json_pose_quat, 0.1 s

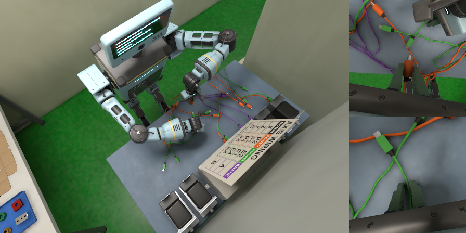R 477 78 15, -16 20 -97, 78 62 -1, 15. L 364 141 160, 0 1 -100, -17 -99 -1, 19. Base. Camera 805 -272 1198, -37 23 -90, 64 76 -7
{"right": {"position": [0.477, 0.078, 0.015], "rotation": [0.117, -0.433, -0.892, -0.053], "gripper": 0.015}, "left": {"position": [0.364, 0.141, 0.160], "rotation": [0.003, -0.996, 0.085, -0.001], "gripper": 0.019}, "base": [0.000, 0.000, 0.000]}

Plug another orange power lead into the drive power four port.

{"right": {"position": [0.477, 0.078, 0.016], "rotation": [0.117, -0.433, -0.892, -0.056]}, "left": {"gripper": 0.000}}
